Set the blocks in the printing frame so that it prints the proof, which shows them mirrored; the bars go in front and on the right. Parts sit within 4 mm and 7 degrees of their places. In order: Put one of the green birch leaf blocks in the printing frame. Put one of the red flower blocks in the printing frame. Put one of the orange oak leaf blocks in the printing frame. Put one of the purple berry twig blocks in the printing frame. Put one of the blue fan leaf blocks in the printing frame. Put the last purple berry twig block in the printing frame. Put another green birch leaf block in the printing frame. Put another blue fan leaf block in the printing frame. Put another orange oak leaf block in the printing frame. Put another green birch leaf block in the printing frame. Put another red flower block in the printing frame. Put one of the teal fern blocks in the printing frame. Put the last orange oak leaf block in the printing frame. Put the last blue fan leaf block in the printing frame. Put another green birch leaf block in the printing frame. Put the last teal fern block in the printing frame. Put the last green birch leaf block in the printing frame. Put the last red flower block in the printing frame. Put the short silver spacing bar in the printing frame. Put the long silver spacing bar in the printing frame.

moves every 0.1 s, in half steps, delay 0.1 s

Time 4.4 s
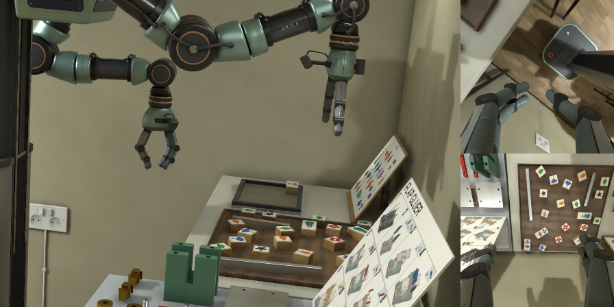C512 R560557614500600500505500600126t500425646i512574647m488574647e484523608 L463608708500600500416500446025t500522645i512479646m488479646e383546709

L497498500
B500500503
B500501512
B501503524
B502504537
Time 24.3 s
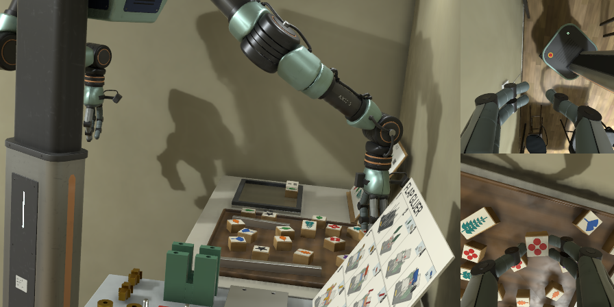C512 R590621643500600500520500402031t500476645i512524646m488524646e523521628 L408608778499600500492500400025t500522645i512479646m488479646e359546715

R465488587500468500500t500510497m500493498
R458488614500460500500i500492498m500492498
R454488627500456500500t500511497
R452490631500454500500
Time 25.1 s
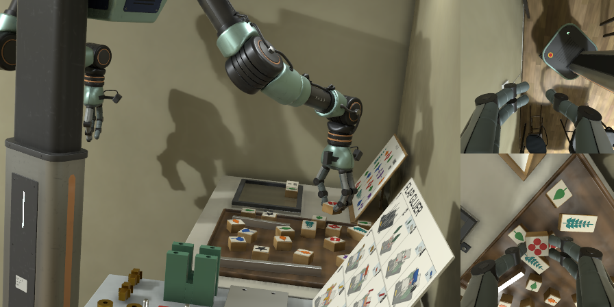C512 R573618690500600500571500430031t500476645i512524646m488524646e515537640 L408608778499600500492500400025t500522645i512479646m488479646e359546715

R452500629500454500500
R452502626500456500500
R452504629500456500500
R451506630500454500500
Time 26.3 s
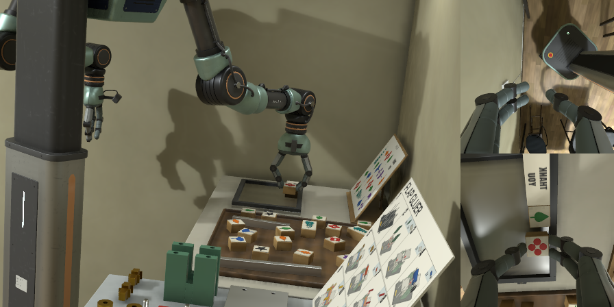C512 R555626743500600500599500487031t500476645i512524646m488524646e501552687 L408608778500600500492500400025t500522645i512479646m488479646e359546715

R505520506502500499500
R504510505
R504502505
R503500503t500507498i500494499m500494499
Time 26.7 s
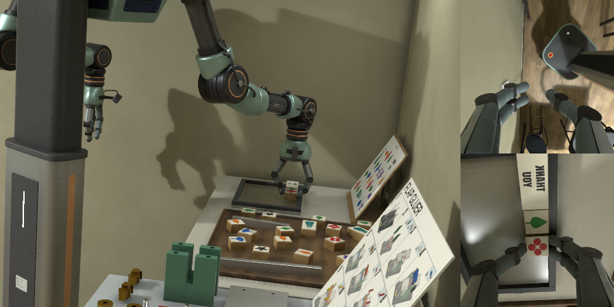C512 R556629744500600500599500488031t500476645i512524646m488524646e502551688 L408608778500600500492500400025t500522645i512479646m488479646e359546715

Rt500502500i500498500m500498500
R499500498t500499500i500501500m500501500
Rt500498500i500502500m500502500
R497496497t500497500i500504500m500504500
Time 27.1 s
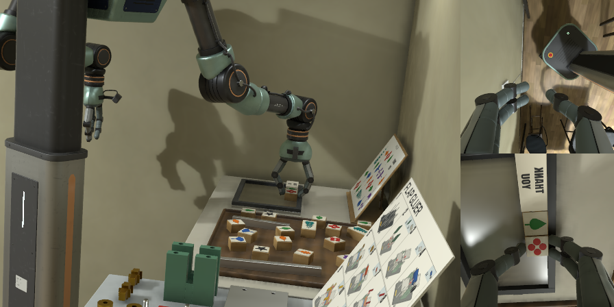C512 R556629744500600500599500488034t500474646i512525646m488525646e502551689 L408608778500600500492500400025t500522645i512479646m488479646e359546715

R497486497t500497500i500504500m500504500
R497476497t500497500
R499460498t500497500
R499452498
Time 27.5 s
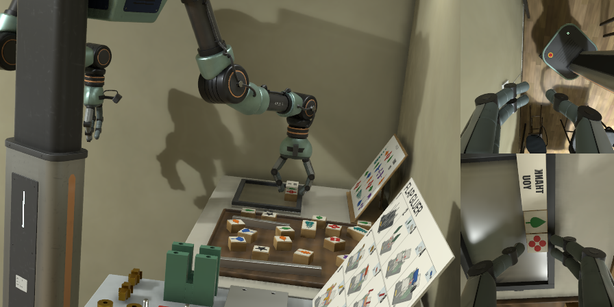C512 R556625744500600500599500487041t500471646i512529647m488529646e502551688 L408608778500600500492500400025t500522645i512479646m488479646e359546715

R499466498
R499486498
hold
hold
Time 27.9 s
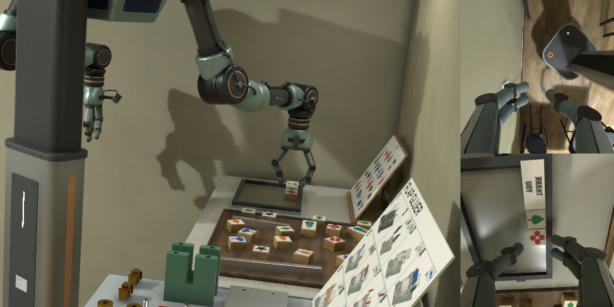C512 R556621744500600500599500487043t500469646i512529647m488529646e502552687 L408608778500600500492500400025t500522645i512479646m488479646e359546715

R487492477500496500500t500498500i500502500m500502500
R474484452500492500500
R457480421500488500500
R446476402500484500500
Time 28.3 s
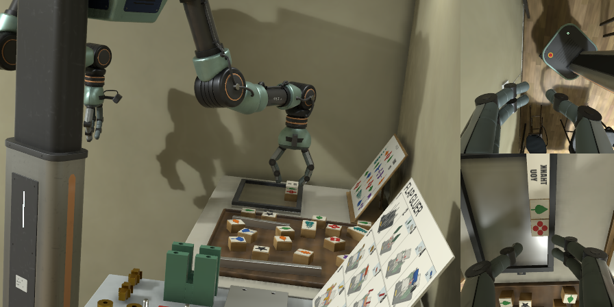C512 R552618736500600500600500492046t500468646i512531647m488531646e498554677 L408608778500600500492500400025t500522645i512479646m488479646e359546715

R442478393500482500500
R442482390500482500500
R440488391498482501500
R440492391498482501500
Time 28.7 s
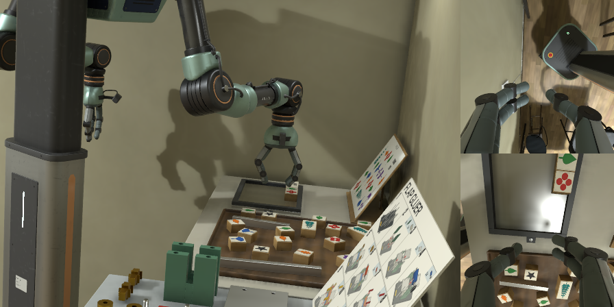C512 R540615713501600500600499505046t500468646i512531647m488531646e492552650 L408608778500600500492500400025t500522645i512479646m488479646e359546715

R443496394501482502500
R442500390501482502500
R440506391498482501500
R442512393498482501500
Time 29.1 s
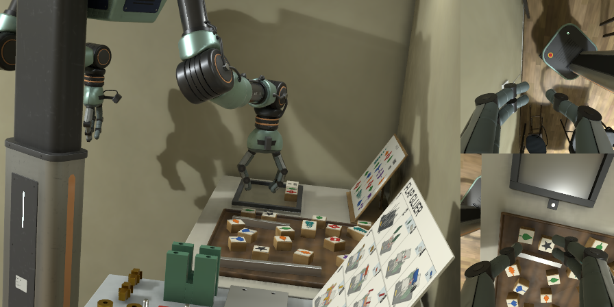C512 R528615691500600500598500518046t500468646i512531647m488531646e492536623 L408608778500600500492500400025t500522645i512479646m488479646e359546715

R444516396500484500500
R448516403500484500500
R459514427500488500500
R475508456500492500500
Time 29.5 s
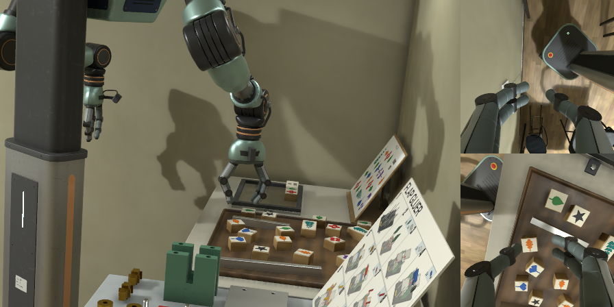C512 R518618672500600500596500529046t500468646i512531647m488531646e495518608 L408608778500600500492500400025t500522645i512479646m488479646e359546715

R489504480
R496500495
hold
hold
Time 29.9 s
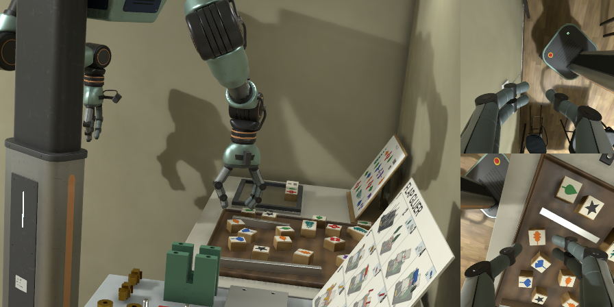C512 R516619669500600500595500530046t500468646i512531647m488531646e495516607 L408608778500600500492500400025t500522645i512479646m488479646e359546715

R500526500
R498550501
R497554503
R497538503t500504500i500496500m500496500
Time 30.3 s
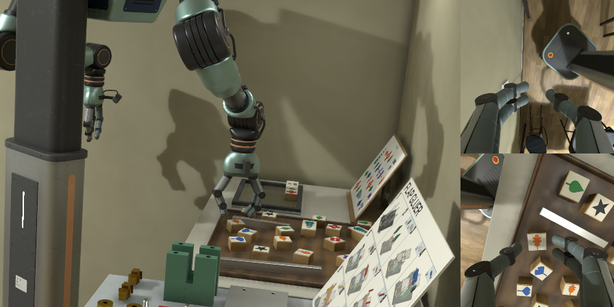C512 R516627669500600500595500530046t500468646i512531647m488531646e487524610 L408608778500600500492500400025t500522645i512479646m488479646e359546715

R498524501t500505500i500495500m500495500
R500512500t500505500i500495500m500495500
Rt500505500i500495500m500495500
R500500500t500503500i500499500m500499500
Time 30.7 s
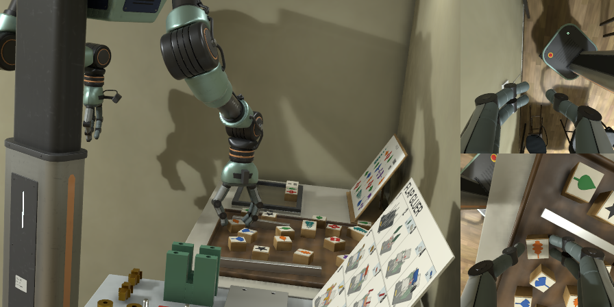C512 R516630669500600500595500530035t500473646i512526647m488526646e484527612 L408608778500600500492500400025t500522645i512479646m488479646e359546715

Rt500510497i500493498m500493498
R498496501t500516495i500488497m500488497
R498484501t500515495i500488497m500488497
R498468501i500488497m500488497
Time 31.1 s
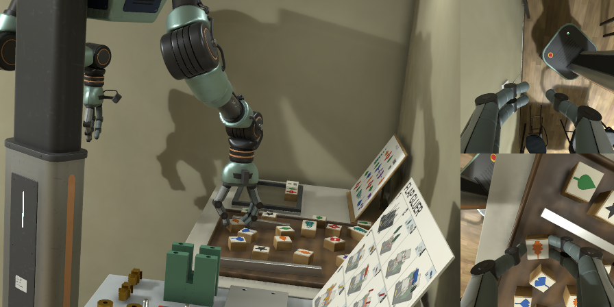C512 R516629669500600500595500530030t500476645i512524646m488524646e484527612 L408608778500600500492500400025t500522645i512479646m488479646e359546715

R500456500t500513496i500489497m500489497
R500452500t500512496i500490497m500491497
R498468501t500511497i500491498m500491498
R498486501t500510497i500492498m500492498
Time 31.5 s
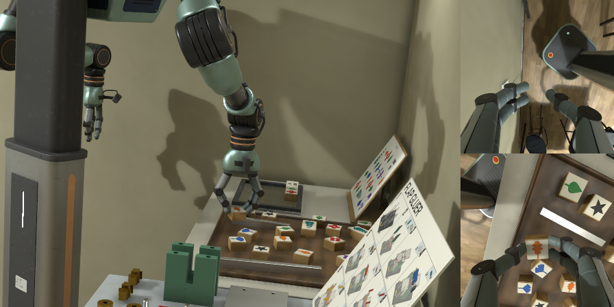C512 R516621669500600500595500530030t500476645i512524646m488524646e492519608 L408608778500600500492500400025t500522645i512479646m488479646e359546715

hold
hold
R507494528500492500500t500509497m500493498
R517492556500482500500i500493498
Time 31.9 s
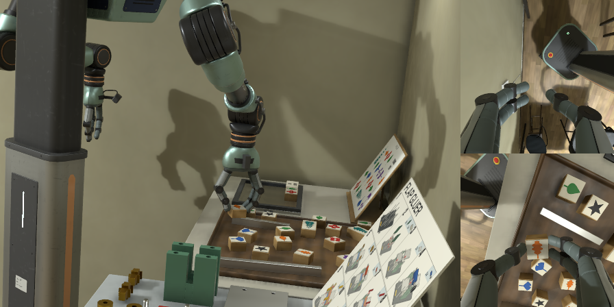C512 R517621670500600500595500532031t500476645i512524646m488524646e492520608 L408608778500600500492500400025t500522645i512479646m488479646e359546715

R529490593500470500500
R535490616498464501500
R537488629500460500500
R539490631500458500500
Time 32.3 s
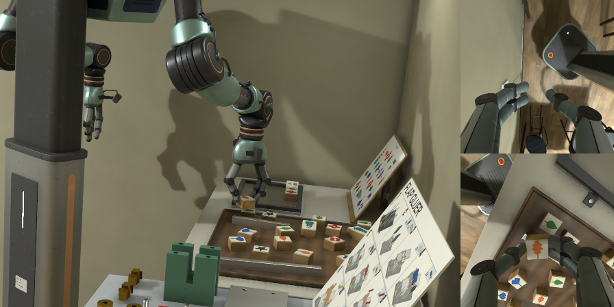C512 R523619692500600500585500553031t500476645i512524646m488524646e485540626 L408608778500600500492500400025t500522645i512479646m488479646e359546715

R539492631500458500500
R539494628500458500500
R540496629499458498500
R540498629499458498500
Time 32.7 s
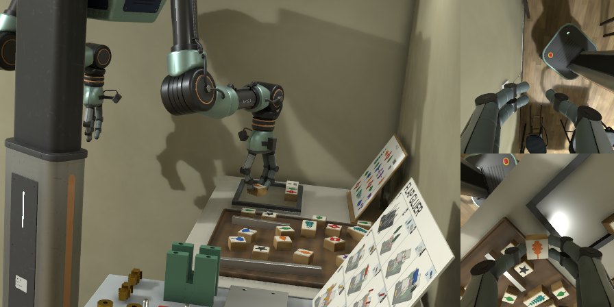C512 R532618718499600500565501576031t500476645i512524646m488524646e483555656 L408608778500600500492500400025t500522645i512479646m488479646e359546715

R539500631502458499500
R538502626502460499500
R541504627502460499500
R541504627502458499500
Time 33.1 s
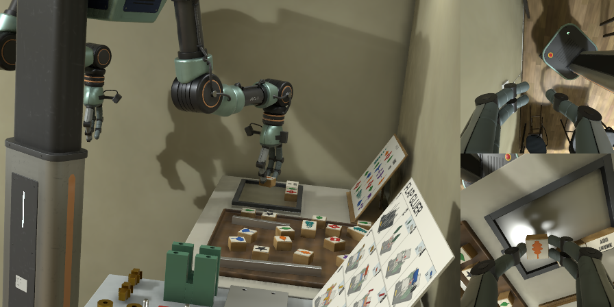C512 R540619745499600500541500591031t500476645i512524646m488524646e489556685 L408608778500600500492500400025t500522645i512479646m488479646e359546715

R537506622502460499500
R533508614502462499500
R525506585500472500500
R516504551500482500500
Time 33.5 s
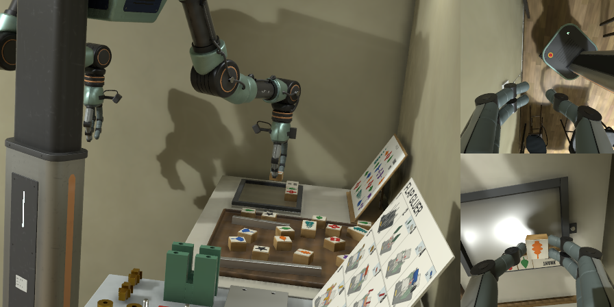C512 R546621767499600500518500598031t500476645i512524646m488524646e496549703 L408608778500600500492500400025t500522645i512479646m488479646e359546715

R508516522
R503528507502498499500
R501532502
R504528502
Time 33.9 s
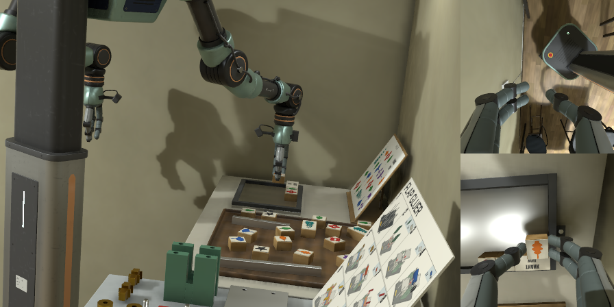C512 R548626772500600500513500599031t500476645i512524646m488524646e502542712 L408608778500600500492500400025t500522645i512479646m488479646e359546715

R507520505
R505512503
R505504503
R504500502t500508498m500494499
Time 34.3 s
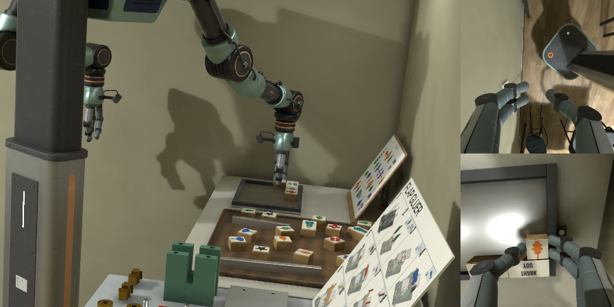C512 R550629773500600500513500599031t500476645i512524646m488524646e505539715 L408608778500600500492500400025t500522645i512479646m488479646e359546715

Rt500503499i500498499m500498499
Rt500499500i500501500m500501500
R499498498t500498500i500502500m500502500
R499496498t500497500i500503500m500503500
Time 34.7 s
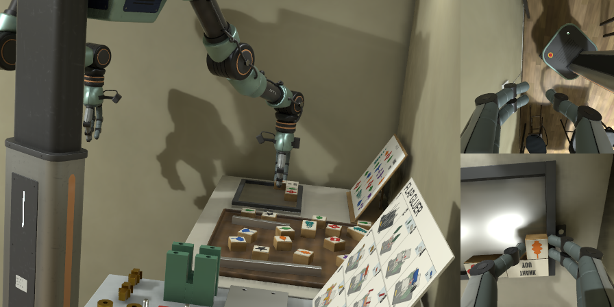C512 R550629773500600500513500599034t500474645i512525646m488525646e505539716 L408608778500600500492500400025t500522645i512479646m488479646e359546715

R499488498t500497500i500504500m500504500
R497478497
R497464497t500498500
R497454497i500502500
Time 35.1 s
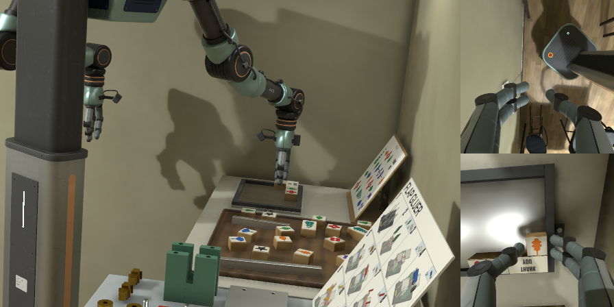C512 R550625773500600500513500599041t500471645i512528646m488529646e503541714 L408608778500600500492500400025t500522645i512479646m488479646e359546715

R499462498t500499500m500501500
Rt500499500
hold
hold
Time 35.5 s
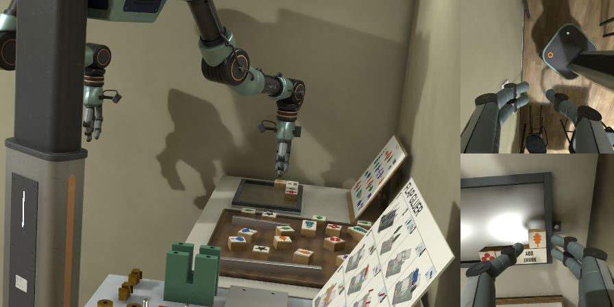C512 R550621773500600500513500599043t500470645i512530646m488529646e502542712 L408608778500600500492500400025t500522645i512479646m488479646e359546715

R502496478500516500500t500498500i500502500m500502500
R507492451500536500500
R514488419500558500500
R518484398500574500500
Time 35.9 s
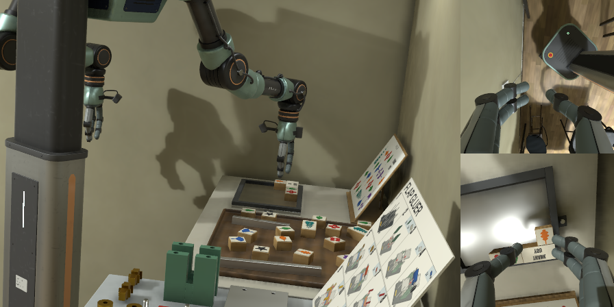C512 R551620764500600500535500594046t500468645i512531646m488531646e501547704 L408608778500600500492500400025t500522645i512479646m488479646e359546715

R519484390500582500500
R520486388500584500500
R520488388500584500500
R520490391500582500500
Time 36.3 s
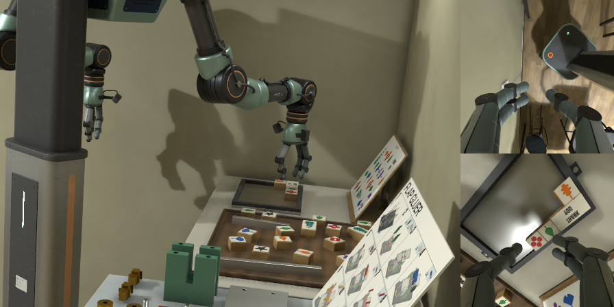C512 R556617742500600500581500558046t500468645i512531646m488531646e502552684 L408608778500600500492500400025t500522645i512479646m488479646e359546715

R519490392500584500500
R517490391500584500500
R517492391498584501500
R520492388498584501500
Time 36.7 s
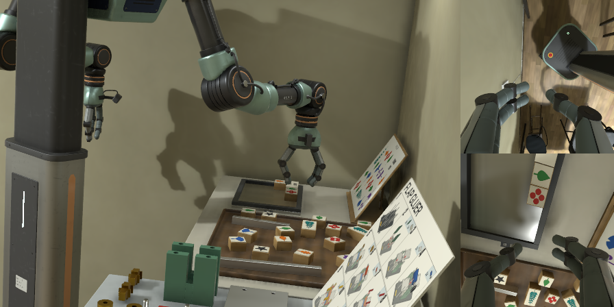C512 R560616719500600500600500503046t500468645i512531646m488531646e506550661 L408608778500600500492500400025t500522645i512479646m488479646e359546715

R520494391500584500500
R519496390500584500500
R519496390500586500500
R519496392500584500500
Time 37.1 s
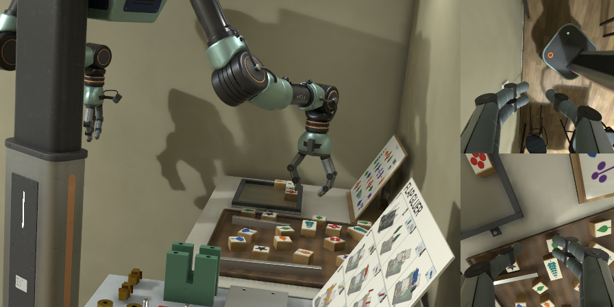C512 R564615697500600500584500446046t500468645i512531646m488531646e512539640 L408608778500600500492500400025t500522645i512479646m488479646e359546715

R517498391500584500500
R519500392500584500500
R519500390500586500500
R519500390500584500500
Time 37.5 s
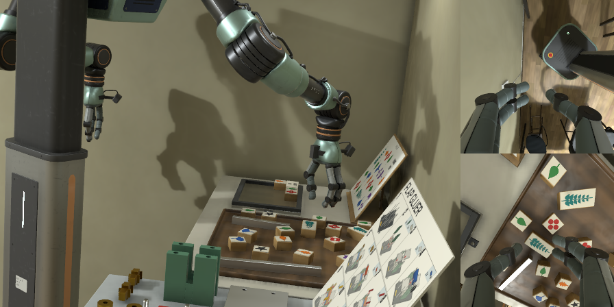C512 R568615674500600500540500408046t500468645i512531646m488531646e518522624 L408608778500600500492500400025t500522645i512479646m488479646e359546715

R517502391500584500500
R519504390500586500500
R519504390500586500500
R519506390497584500500
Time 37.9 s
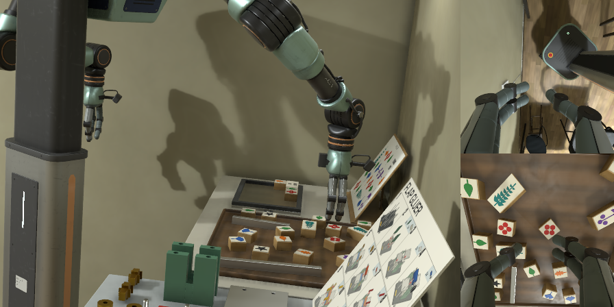C512 R573616652500600501481501402046t500468645i512531646m488531646e523505617 L408608778500600500492500400025t500522645i512479646m488479646e359546715

R519506392497582500500
R517508394500582500500
R517508394500582500500
R516510399500578500500
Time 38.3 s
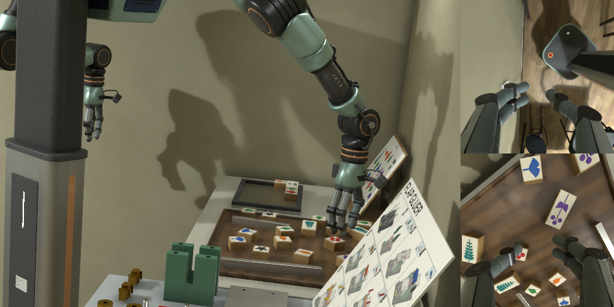C512 R577618630500600500430500429046t500468645i512531646m488531646e523502616 L408608778500600500492500400025t500522645i512479646m488479646e359546715

R511506424500558500500
R506504457499534498500
R502500480497516500500
R499498496
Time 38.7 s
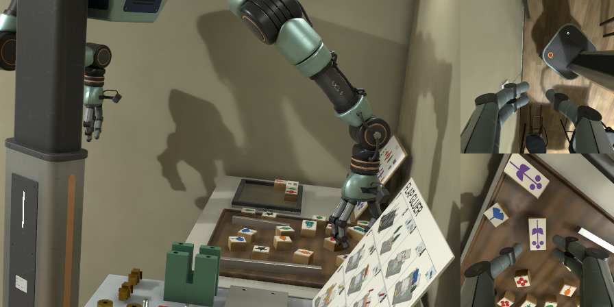C512 R579620618500600500412500453046t500468645i512531646m488531646e522506616 L408608778500600500492500400025t500522645i512479646m488479646e359546715

hold
hold
R497522500
R497546500
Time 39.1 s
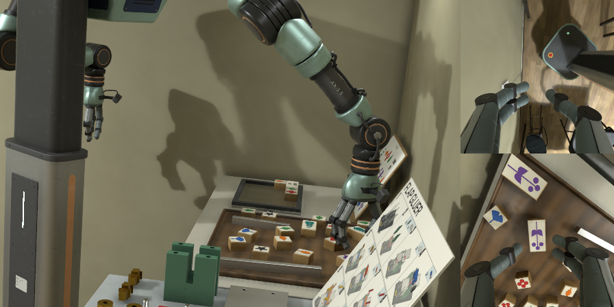C512 R579621618500600500412500453046t500468645i512531646m488531646e521508617 L408608778500600500492500400025t500522645i512479646m488479646e359546715

R495554504502502499500
R497540503t500504500i500496500m500496500
R498526501t500505500
R498512501t500505500i500496500m500496500
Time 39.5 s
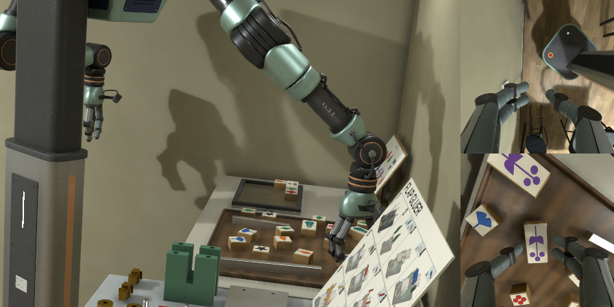C512 R579630618500600501411500454041t500471645i512529646m488529646e518520622 L408608778500600500492500400025t500522645i512479646m488479646e359546715

Rt500505500i500496500m500496500
Rt500504500i500496500m500496500
Ri500496500m500496500
R500494500t500505498
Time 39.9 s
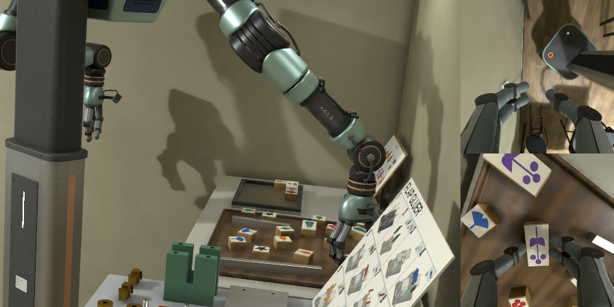C512 R579631618500600500411500454033t500475646i512525646m488525646e518521623 L408608778500600500492500400025t500522645i512479646m488479646e359546715

R500482500t500513496i500492498m500491498
R500468500t500518493i500488496m500488496
R497454500t500515495
R497450500i500488497
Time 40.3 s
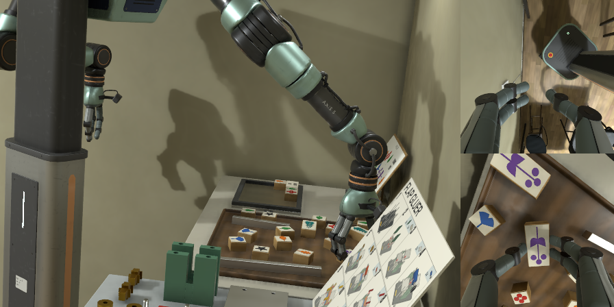C512 R579625618500600500411500454030t500477645i512524646m488524646e519514619 L408608778499600500492500400025t500522645i512479646m488479646e359546715

R496466501t500513496i500489497m500489497
R497486503
Rt500512496i500490497
hold
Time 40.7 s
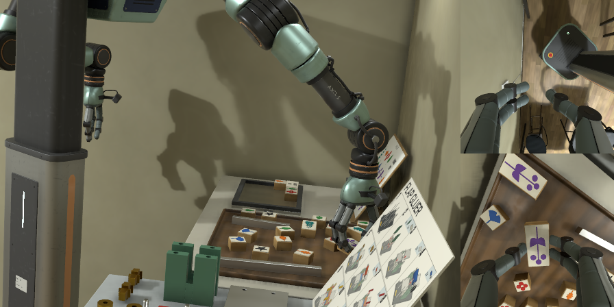C512 R579621618500600500411500454030t500477645i512524646m488524646e521508617 L408608778500600500492500400025t500522645i512479646m488479646e359546715

R498496504498498501500t500512497i500490498m500490498
R490494526500486500500
R484492554500472500500i500491498
R475492587500454500500t500511497
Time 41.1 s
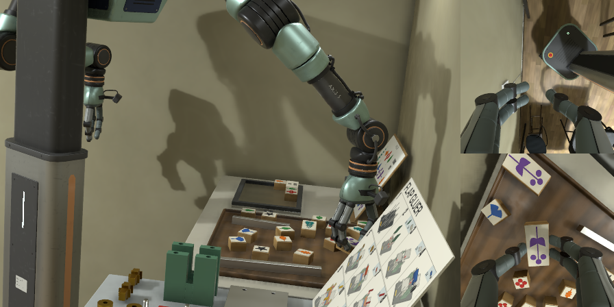C512 R577621623500600500416500445031t500477645i512524646m488524647e521506616 L408608778500600500492500400025t500522645i512479646m488479646e359546715

R468490613500442500500t500509497i500493498m500492498
R465490629500434500500t500508497i500494498m500493498
R465490629500434500500t500507498m500494498
R465492629501434502500i500495498
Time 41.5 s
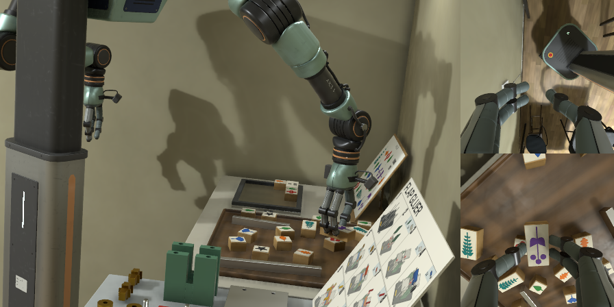C512 R571620648500600500448500415031t500476645i512524646m488524647e521507617 L408608778499600500492500400025t500522645i512479646m488479646e359546715

R464492624501436502500
R463494630503434500500t500509497i500494498m500493498
R465494626502434499500t500510497i500493499m500492498
R465496629500434500500i500492499
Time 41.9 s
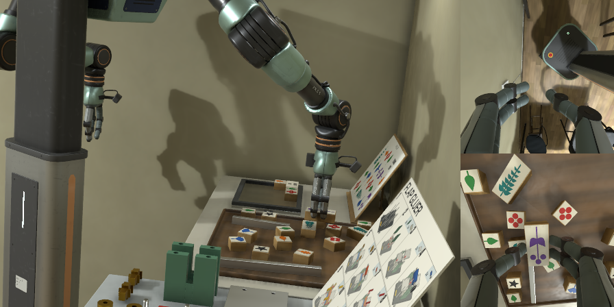C512 R564619674500600500492500400031t500476645i512525646m488524646e515523623 L408608778499600500492500400025t500522645i512479646m488479646e359546715

R465498626500434500500t500510497i500492498m500491498
R465498626500434500500
R463500630502434499500
R463500630502434499500t500509497i500493498m500493498
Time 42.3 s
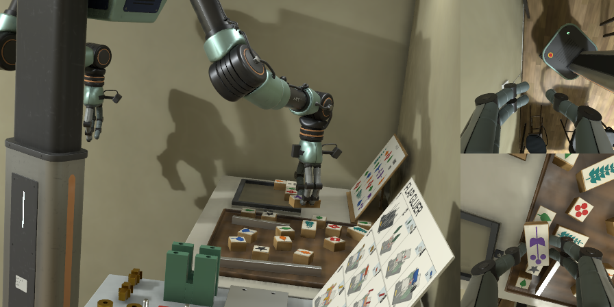C512 R557619700500600500538500407031t500476645i512524646m488524646e506543641 L408608778499600500492500400025t500522645i512479646m488479646e359546715

R464502627500434500500
R464502624499432498500
R464502627500432500500
R465504626500434500500
